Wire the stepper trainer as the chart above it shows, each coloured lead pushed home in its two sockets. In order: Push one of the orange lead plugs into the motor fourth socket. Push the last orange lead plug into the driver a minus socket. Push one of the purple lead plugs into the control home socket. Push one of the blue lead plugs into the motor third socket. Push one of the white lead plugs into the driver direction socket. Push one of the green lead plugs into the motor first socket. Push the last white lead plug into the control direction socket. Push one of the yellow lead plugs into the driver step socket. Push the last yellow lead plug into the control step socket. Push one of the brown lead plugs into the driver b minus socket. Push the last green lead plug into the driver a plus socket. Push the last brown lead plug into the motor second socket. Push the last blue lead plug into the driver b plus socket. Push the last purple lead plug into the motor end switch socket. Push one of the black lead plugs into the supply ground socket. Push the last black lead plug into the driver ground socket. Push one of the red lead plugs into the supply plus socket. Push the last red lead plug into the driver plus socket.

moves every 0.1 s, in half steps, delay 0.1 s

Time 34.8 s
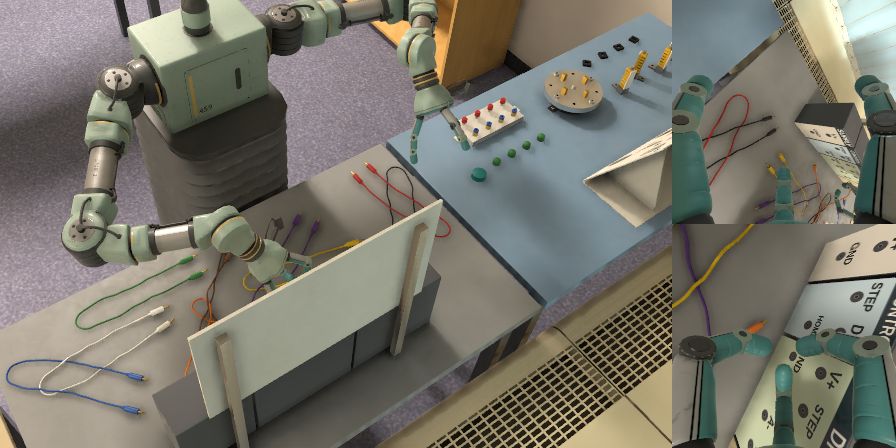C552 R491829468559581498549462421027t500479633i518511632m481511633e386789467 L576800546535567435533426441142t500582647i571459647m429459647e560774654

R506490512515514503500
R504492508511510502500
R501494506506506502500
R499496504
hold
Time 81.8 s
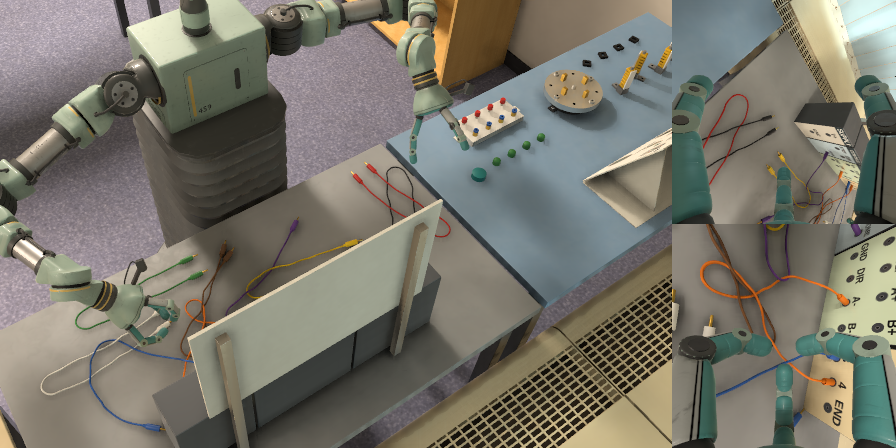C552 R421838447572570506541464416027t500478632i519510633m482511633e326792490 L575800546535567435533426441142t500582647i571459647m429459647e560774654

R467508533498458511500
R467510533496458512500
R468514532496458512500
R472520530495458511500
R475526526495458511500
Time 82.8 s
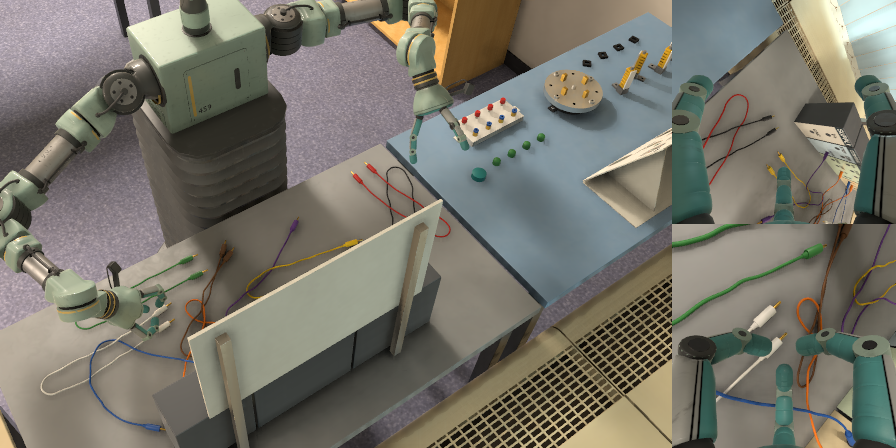C552 R410850458543581539588471463027t500478632i519510633m482511633e335799485 L575800546535567435533426441142t500582647i571459647m429459647e560774654

hold
hold
hold
hold
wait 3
R501496503
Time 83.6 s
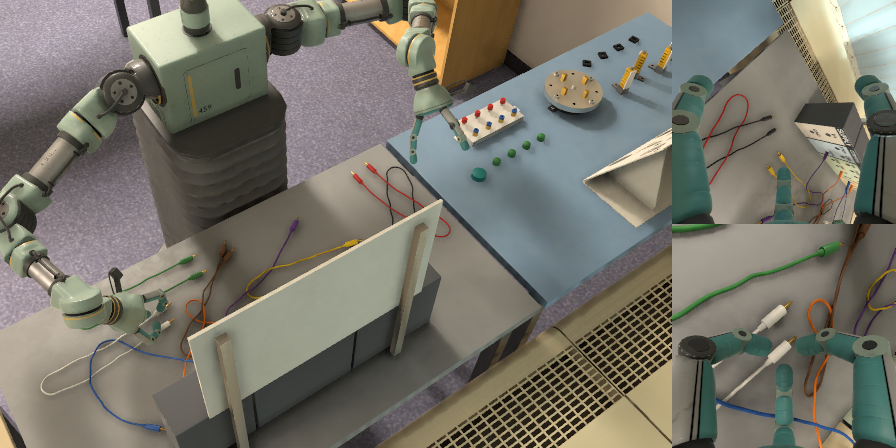C552 R410853458542582540589471465027t500478632i519510633m482511633e335800485 L575800546535567435533426441142t500582647i571459647m429459647e560774654

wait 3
R509506497
R520516492499502502500
R524528490
R520534492
R511532498
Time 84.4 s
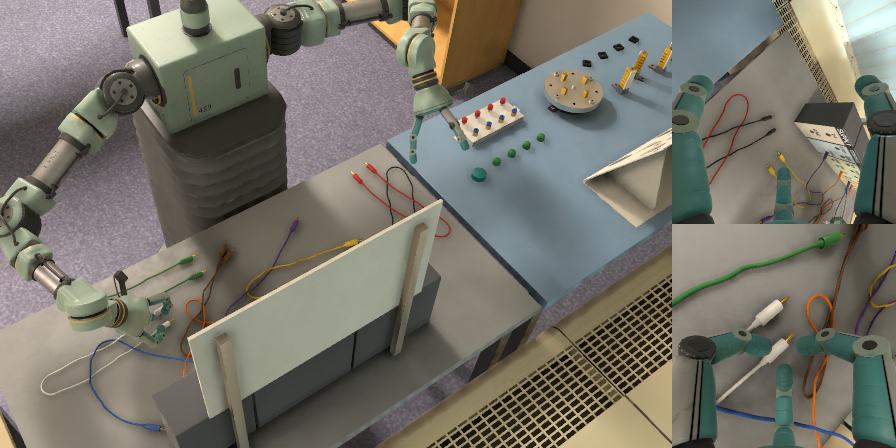C552 R413857457542582539589472464027t500478632i519510633m482511633e339803484 L575800546535567435533426441142t500582647i571459647m429459647e560774654

R503524499
R499512502
hold
hold
hold
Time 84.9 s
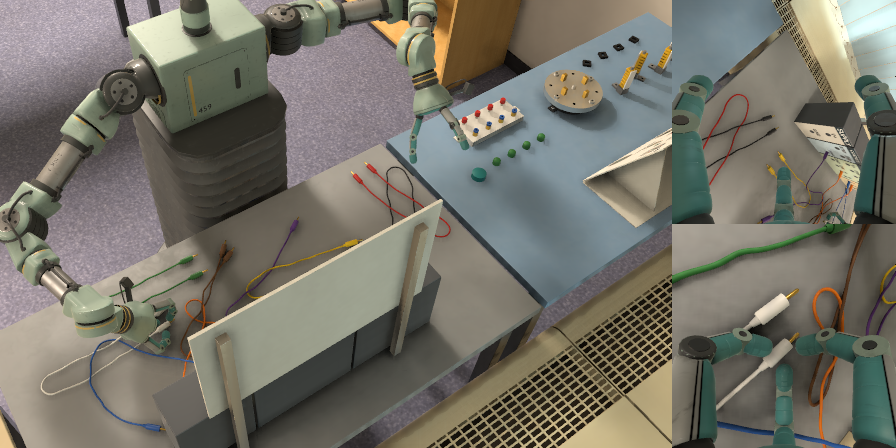C552 R414860457542582539589472464026t500479632i519510633m482511633e340804484 L575800546535567435533426441142t500582647i571459647m429459647e560774654

Rt500499501
R499504502t500503501i496498500m504497500
Rt500504501i495498500
Rt500505500i495498500m505497500
Rt500505500i495497500m505497500
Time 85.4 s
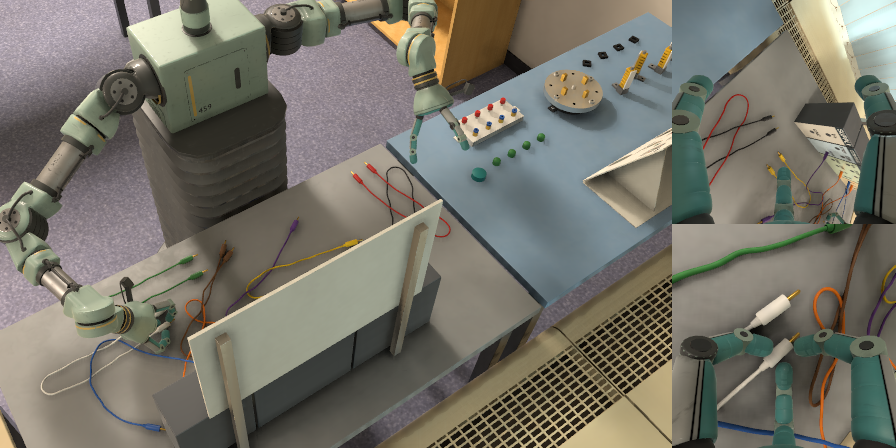C552 R414860457541582539589472464020t500481633i515509633m485509633e341804484 L575800546535567435533426441142t500582647i571459647m429459647e560774653

Rt500504500i495497500m505497500
Rt500504500i495497500m505497500
Rt500501499i498499498m502499498
Rt500505497i494497496m506496495
Ri494496496m507496495
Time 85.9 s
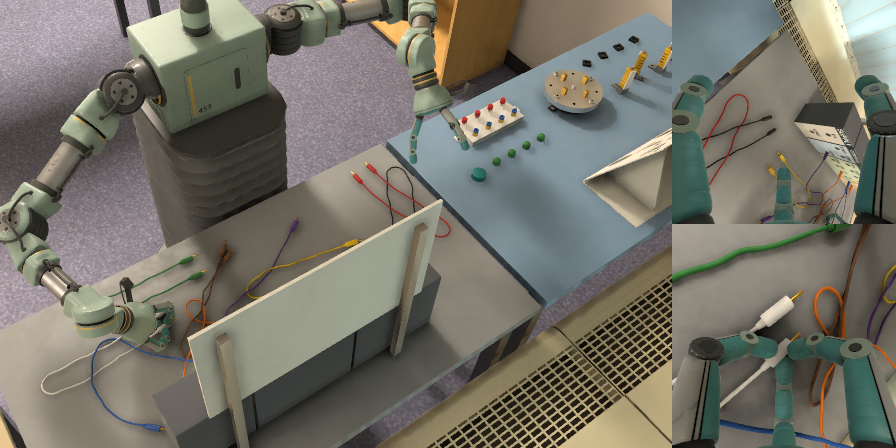C552 R414860456541582539589472464011t500484633i510506632m489507633e340805484 L575800546535567435533426441142t500582647i571459647m429459647e560774653

Rt500506497i494496497m508495495
Ri495497497m508494494
Rt500507496i495497497m509494493
Ri495497497m510493492
Rt500508495i495497497
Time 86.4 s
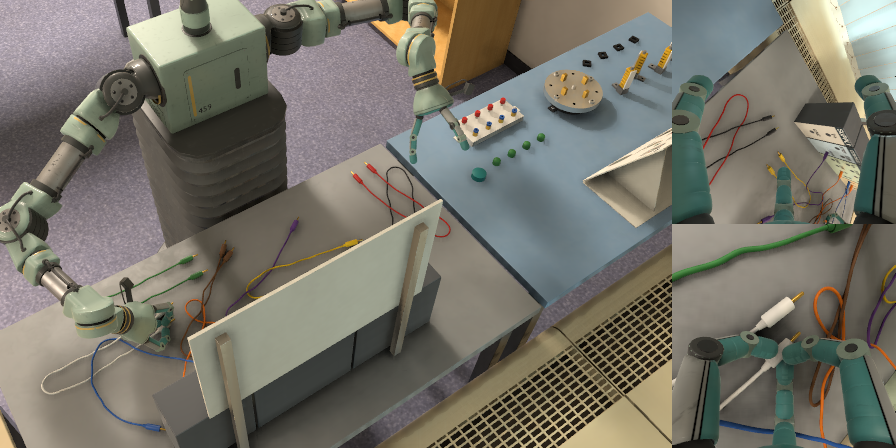C552 R414860456541582539589472464007t500485633i506503629m489507634e340805484 L575800546535567435533426441142t500582647i571459647m429459647e560774653

hold
R499496502
R499490502
R499480502
R499474502t500507496i499500502m508492494
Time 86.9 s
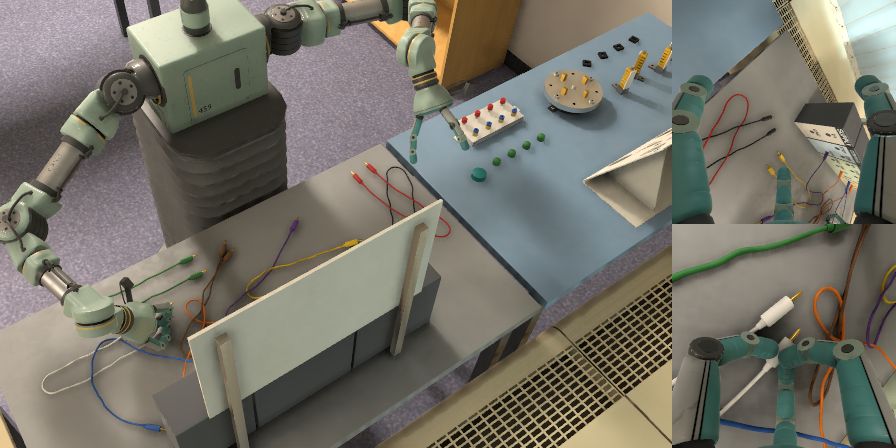C552 R414860456541582539589472464003t500485633i503501626m492508633e340804484 L575800546535567435533426441142t500582647i571459647m429459647e560774654

R498476503i501501503m506493495
Rt500506496
Rt500506496
Ri502502503m505493495
Rm504494495
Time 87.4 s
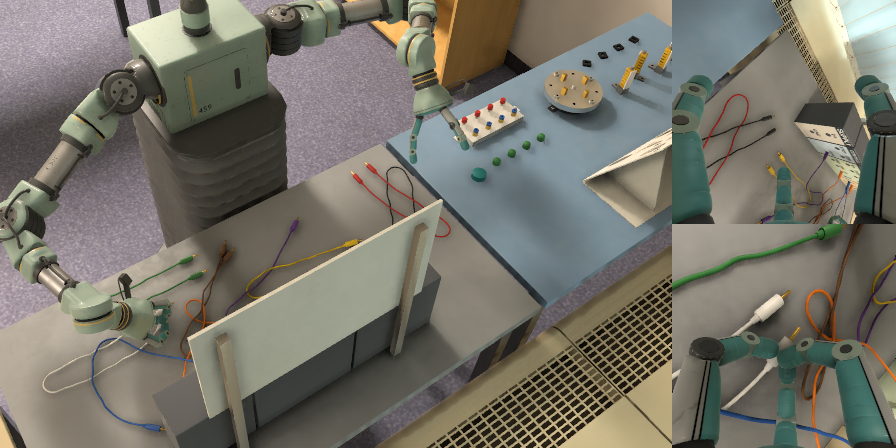C552 R414857457542582539589472464003t500485633i502501626m492508634e339803483 L575800546535567435533426441142t500582647i571459647m429459647e560774654

Rt500505497i502502504
R490488510
R479480520
R465478529m504494496
R455482537
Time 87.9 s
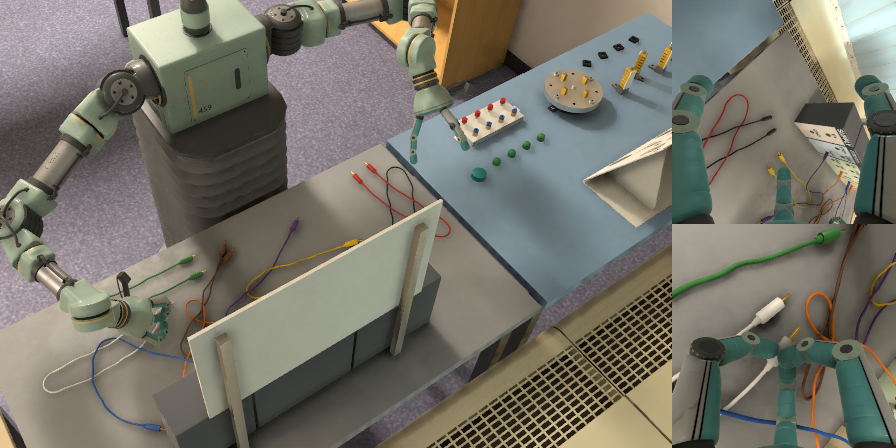C552 R413855458542582539589472464003t500486634i503501627m492509634e337801484 L575800546535567435533426441142t500582647i571459647m429459647e560774654

R450488541t500504497m503494496
R450496541
R459514535i502502503
R469528527
R481534516
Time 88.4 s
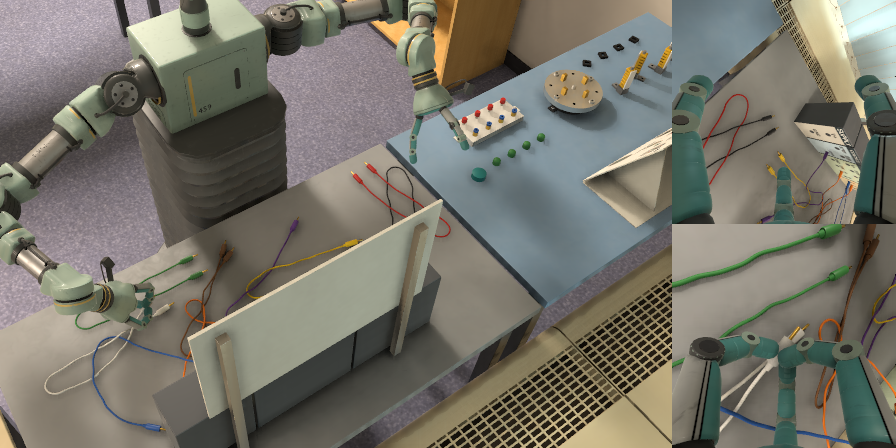C552 R403854466542582539589471464003t500486634i503501627m492509634e327794490 L575800546535567435533426441142t500582647i571459647m429459647e560774654

R490532508t500503498i502501502m502496497
Rt500501499i500500501m501499499
R498508503t500499500i501500500m499500500
Rt500498500i501501500m498501500
Rt500496500i503502500m496502500
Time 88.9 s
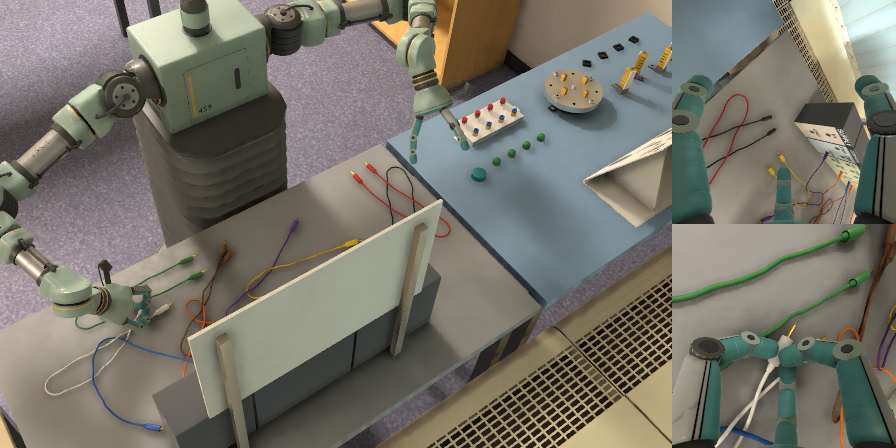C552 R400860468542582539589471464004t500485633i504501628m492509634e325795492 L575800546535567435533426441142t500582647i571459647m429459647e560774653

Rt500495500i504502500m496502500
R499500502t500491500i511507503m491503500
Rt500493500i511507504m492501499
Rt500494500i509506504m494500499
Rm496499499
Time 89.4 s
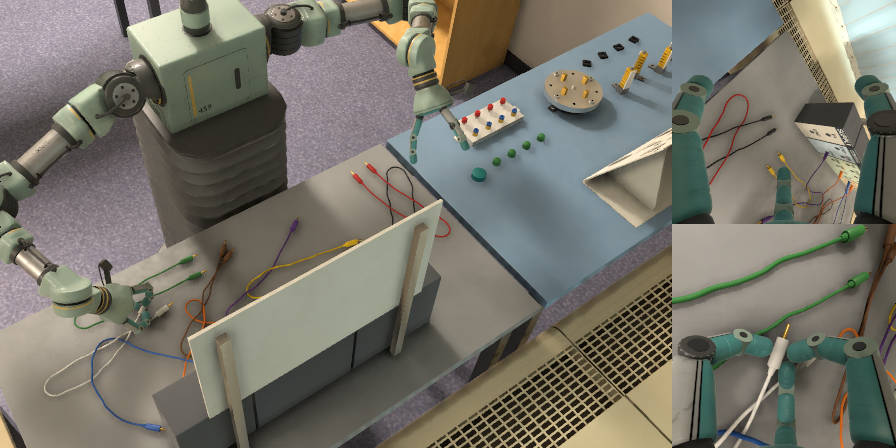C552 R400860468542582539589472464021t500478632i513507630m484512633e325795492 L575800546535567435533426441142t500582647i571459647m429459647e560774654

Ri503502502m497499500
Rt500498501m497499500
Rt500499501
hold
R499498502t500499502
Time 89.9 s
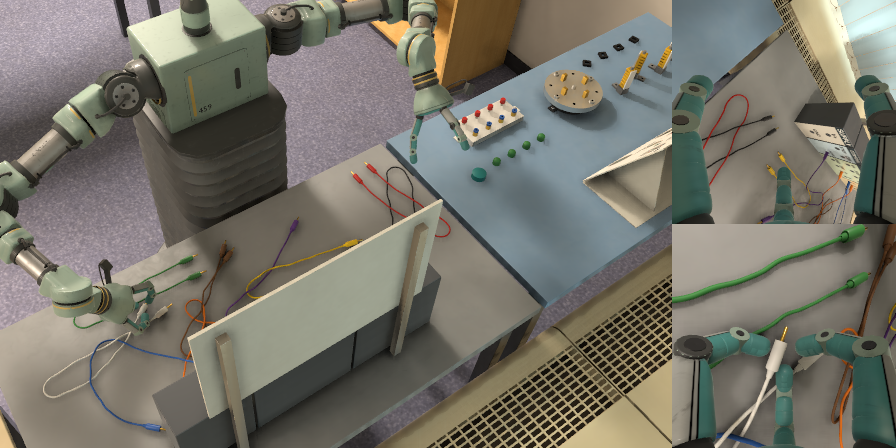C552 R400860468542582539589472464028t500477632i518511633m481511632e325795492 L575800546535567435533426441142t500582647i571459647m429459647e560774654

R496484502t500499502m498499501
R492470504t500500502
R483460510
R474462516t500502499m501500500
R480474515
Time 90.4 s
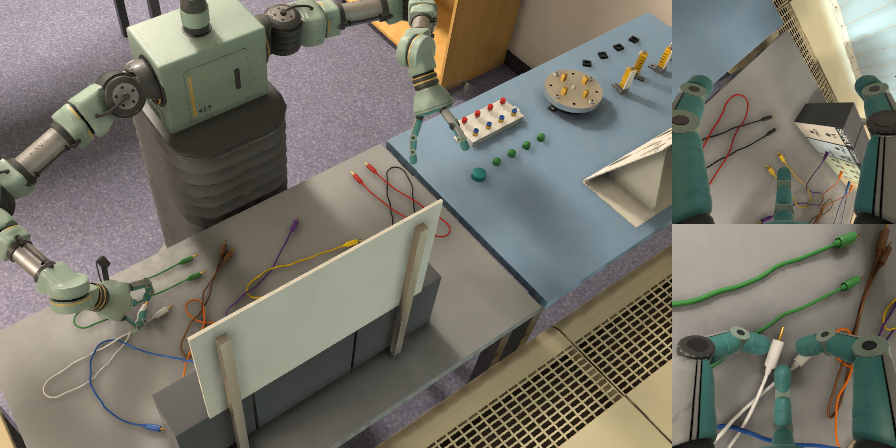C552 R399856468542582539589472464029t500477634i518511633m480510633e324793492 L575800546535567435533426441142t500582647i571459647m429459647e560774653

R489486509
hold
hold
hold
R502502497500486500500
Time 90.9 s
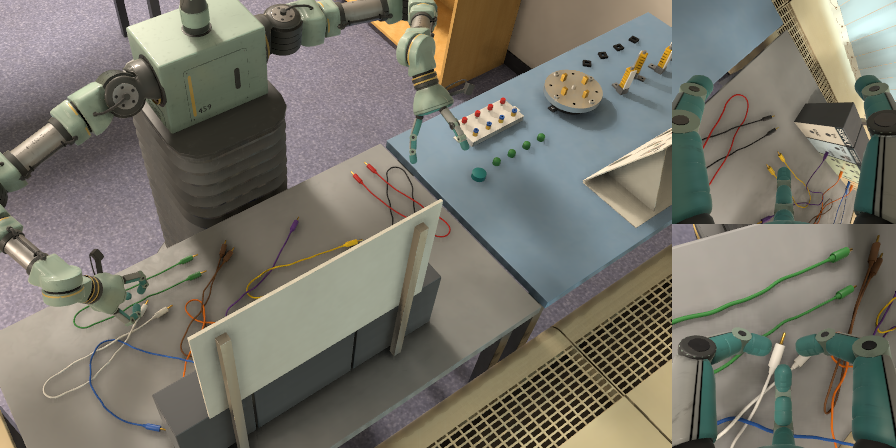C552 R397853470542582539589472464027t500478633i518511633m481510633e321789494 L575800546535567435533426441142t500582647i571459647m429459647e560774653

R506506495498470499500
R511510491498458499500
R512510489500454500500
R512510489500454500500
R510512492500454500500
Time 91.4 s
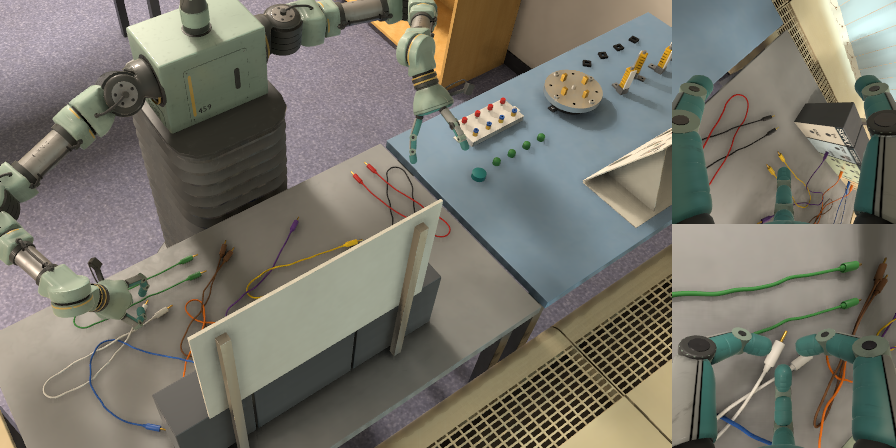C552 R398855468531582548595471488027t500478633i518511633m481510633e331798488 L575800546535567435533426441142t500582647i571459647m429459647e560774653

R508512496500454500500
R507516497500458500500
R504520498500470500500
R502524501
R499518502
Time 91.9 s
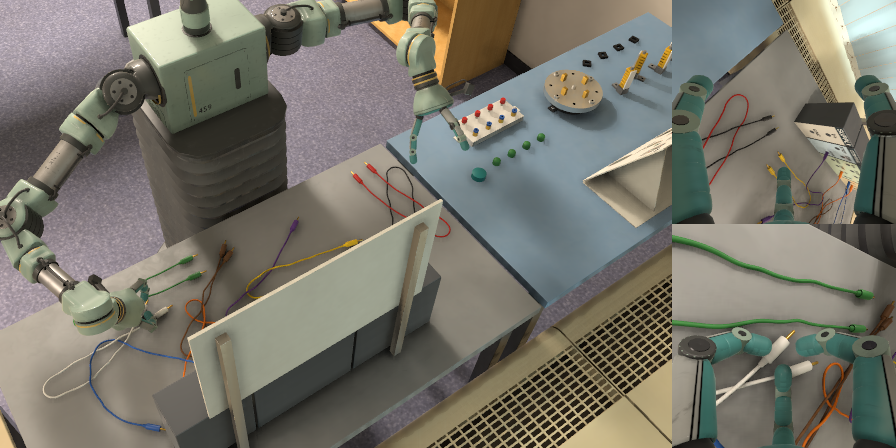C552 R400859467516582555594471516027t500478633i518511633m481510633e340803483 L575800546535567435533426441142t500582647i571459647m429459647e560774654

Rm501501500
Rt500504500i496498500m503499501
Ri496497500m503498501
Rt500504501i495497500m503497501
Rt500504501i495497500m503497501
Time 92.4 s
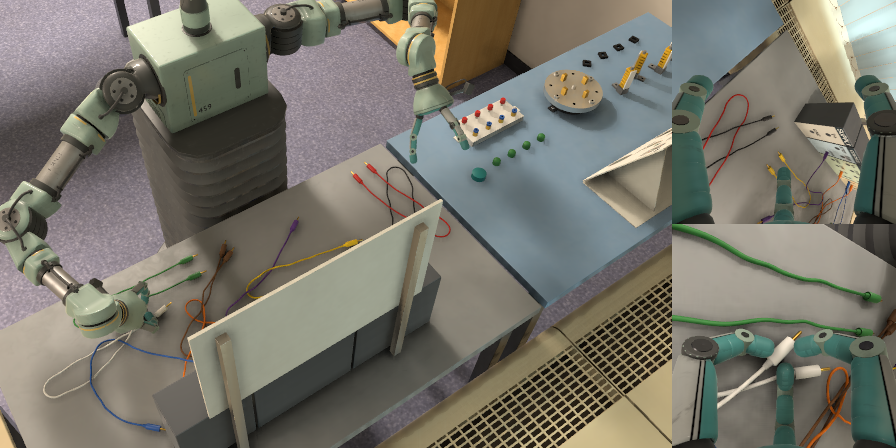C552 R400860467515582555594471517019t500482632i515509633m485510632e341803483 L575800546535567435533426441142t500582647i571459647m429459647e560774654

Ri495497500m503497501
Rt500504500i495497500m503497501
R498502506500500500500t500500499i499499499m500499500
Rt500503498i495498497m503497497
Rt500504497i494497496m505496496
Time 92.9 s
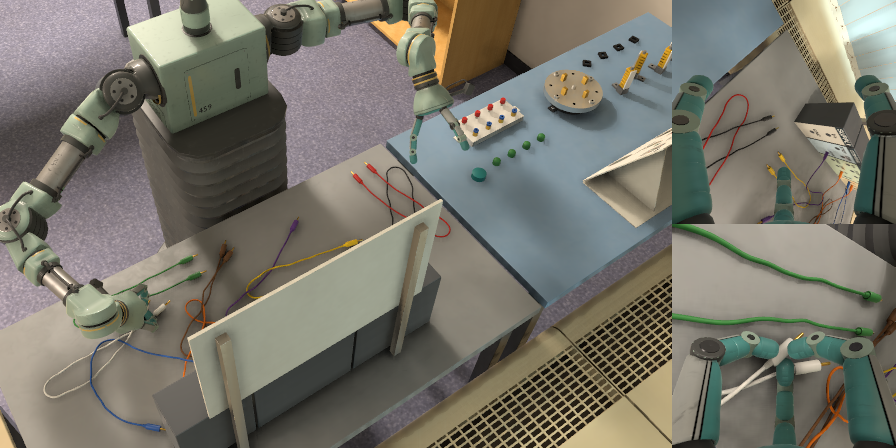C552 R400860467515582555594471518012t500485633i511506633m488508633e340803483 L575800546535567435533426441142t500582647i571459647m429459647e560774654

R498502503t500505498
Rt500505497i494497497m506495496
hold
Rt500506496i495497497m507494495
hold
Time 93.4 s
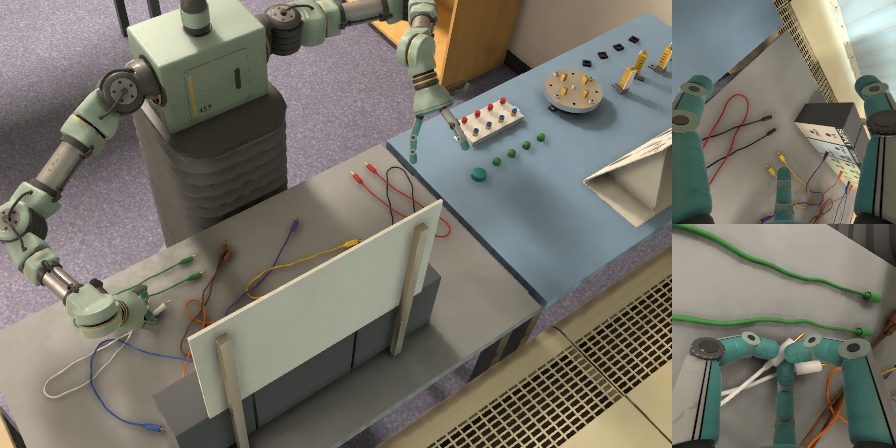C552 R400861467515582555594471518009t500486633i508505630m488508633e340803483 L575800546535567435533426441142t500582647i571459647m429459647e560774654

Rt500507496i495497498m508493494
R498496503
R498490503
R498480503
R498474503t500505497i499499501m506494496
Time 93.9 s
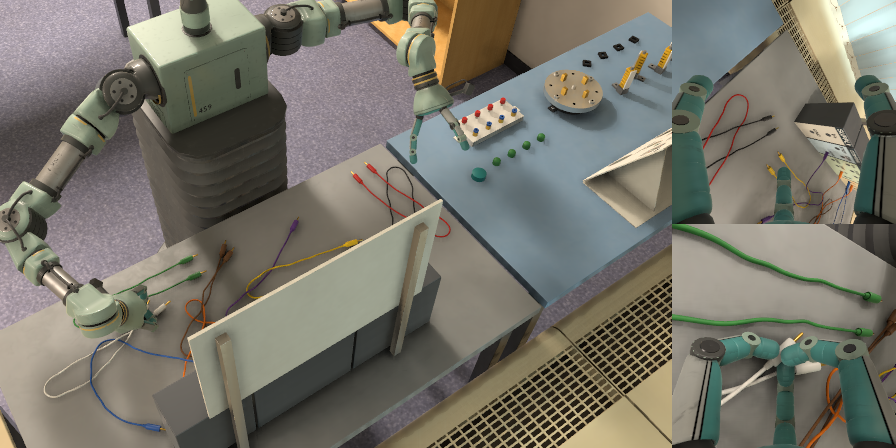C552 R400860467515582555594471518006t500486633i505503628m489509633e340803483 L575800546535567435533426441142t500582647i571459647m429459647e560774654

R499478502m507494495
hold
R501494503
hold
hold
hold
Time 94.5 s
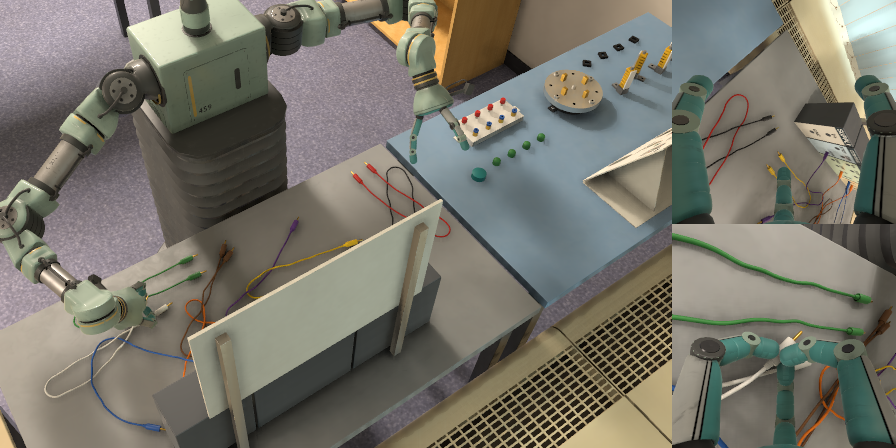C552 R400857467515582555594471517006t500486634i504502628m489508634e340801483 L575800546535567435533426441142t500582647i571459647m429459647e560774654

R487488491
R476480479
R463476465
R456480458
R451490454
R451498454
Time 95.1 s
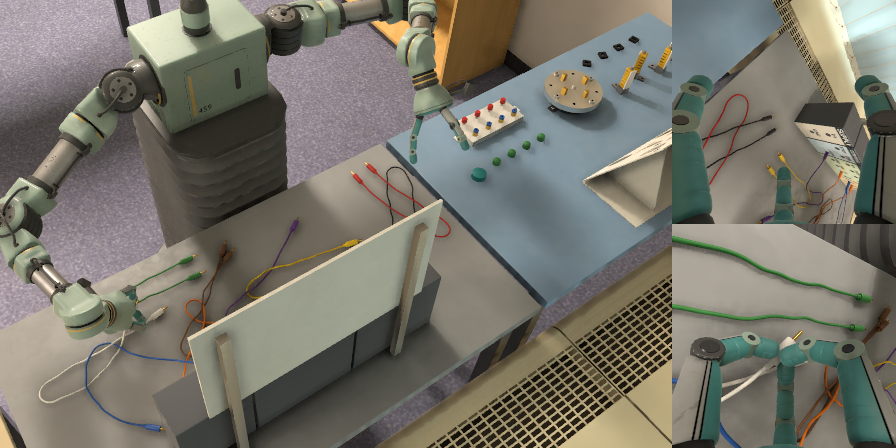C552 R393853460515582555594471517006t500486634i504502628m489508634e339798482 L575800546535567435533426441142t500582647i571459647m429459647e560774654

R457514460
R466526469
R479534481
R490532493t500504497m504496496
R497520501t500501499m501498499
